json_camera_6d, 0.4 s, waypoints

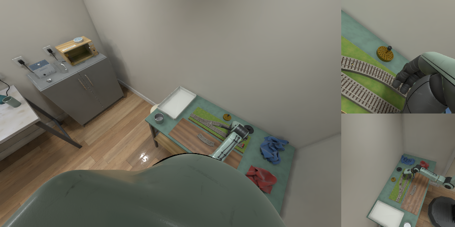R 448 144 937, 0 57 82, 64 -64 43, 50, tips 19 22 149, 31 91 150, 8 91 150, -13 49 75. Base. Camera 946, 0 -57 -82
{"arm": {"position": [0.448, 0.144, 0.937], "rotation": [-0.770, -0.525, 0.362, 0.638, -0.637, 0.434], "gripper": 0.050, "thumb": [0.019, 0.022, 0.149], "index": [0.031, 0.091, 0.150], "middle": [0.008, 0.091, 0.150], "ring": [-0.013, 0.049, 0.075]}, "base": [0.000, 0.000, 0.000]}

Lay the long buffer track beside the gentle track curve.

{"arm": {"position": [0.434, 0.108, 0.858], "rotation": [-0.769, -0.522, 0.369, 0.630, -0.719, 0.294], "gripper": 0.050, "thumb": [0.019, 0.021, 0.149], "index": [0.031, 0.090, 0.150], "middle": [0.009, 0.091, 0.150], "ring": [-0.013, 0.049, 0.080]}, "base": [0.000, 0.000, 0.000]}
